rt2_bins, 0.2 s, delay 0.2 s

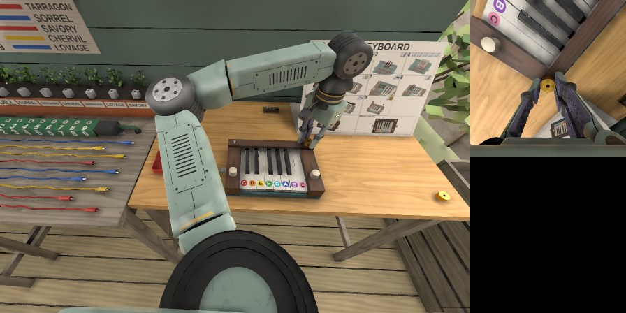R 635 -209 81, 0 0 -100, 81 59 0, 25. Base. Camera 231 3 495, 62 3 -78, 4 -100 0

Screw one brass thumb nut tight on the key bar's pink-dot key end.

0 128 128 128 129 128 219 170 128 128 128
